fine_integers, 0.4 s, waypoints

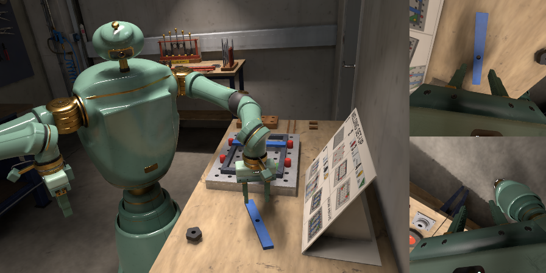R 366 -359 172, 1 0 -100, -100 1 -1, 50. L 629 112 93, -1 1 -100, -62 -78 0, 50. Base. Camera 1194 -438 674, -75 51 -42, 60 79 -10
36569,-35931,17177,-22054,22289,-105,4977,62902,11155,9292,-29601,10327,161,4966,0,0,0

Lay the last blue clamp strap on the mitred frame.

36552,-35928,17183,-22047,22282,-93,4977,64198,10234,7049,-30273,8006,-20,4966,2,-6,-1
